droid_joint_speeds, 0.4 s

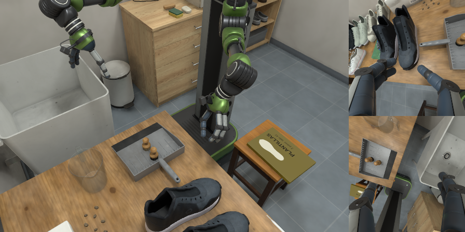R joints -21 44 59 41 -104 93, 640 69 356, 0 0 -100, 46 -89 0, 126, tips 0 -75 146, 12 74 147, -12 74 147. L joints 50 -9 107 30 -95 21, 416 486 220, 58 36 -73, -5 -88 -47, 44, tips 0 31 145, 12 -30 146, -12 -30 146. Torso joints 801. Camera 840 868 918, -40 -55 -73, -81 59 0

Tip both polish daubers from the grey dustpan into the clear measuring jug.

[0.00, 0.00, 0.00, 0.00, 0.00, 0.00, 0.00, 0.000, 0.000, 0.000, 0.000, 0.000, 0.000, 0.000, 0.000, 0.000, -0.14, -0.07, -0.15, -0.09, 0.30, -0.69, 0.65, 0.000, 0.000, 0.000, 0.000, 0.000, 0.000, 0.000, 0.000, 0.000, 0.000]
